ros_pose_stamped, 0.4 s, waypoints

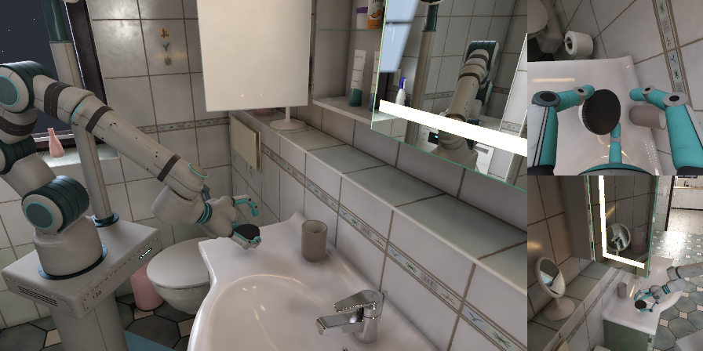R 439 275 950, 34 75 -57, 90 -9 42, 77, tips 0 -51 179, 34 20 176, -46 28 179. Camera 816 -493 1500, -36 84 -41, 92 38 -2
pose: {position: {x: 0.4386, y: 0.2750, z: 0.9497}, orientation: {x: -0.591, y: -0.661, z: -0.441, w: 0.140}}
gripper: {position: 0.0768}
thumb: {thumb_x: 0.0000, thumb_y: -0.0514, thumb_z: 0.1792}
index: {index_x: 0.0345, index_y: 0.0196, index_z: 0.1764}
middle: {middle_x: -0.0459, middle_y: 0.0276, middle_z: 0.1792}

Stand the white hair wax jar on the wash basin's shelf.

pose: {position: {x: 0.4337, y: 0.2755, z: 0.9104}, orientation: {x: -0.591, y: -0.661, z: -0.440, w: 0.140}}
gripper: {position: 0.0630}
thumb: {thumb_x: 0.0000, thumb_y: -0.0463, thumb_z: 0.1784}
index: {index_x: 0.0364, index_y: 0.0205, index_z: 0.1774}
middle: {middle_x: -0.0411, middle_y: 0.0217, middle_z: 0.1783}
